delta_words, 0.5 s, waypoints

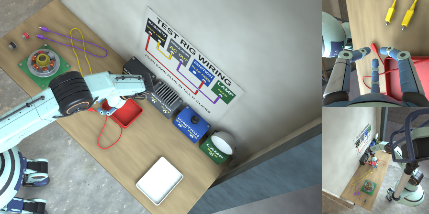R -25 1429 536, -64 77 -5, 77 64 5, 28, tips 0 -22 147, 19 11 147, -19 11 146. Base. Camera 1476, 15 92 35, 99 -16 0

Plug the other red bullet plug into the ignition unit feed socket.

R left 25 down 21 near 12 ccw 1 tipleft 5 open 1t500500500i500500500m500500500 B500500500
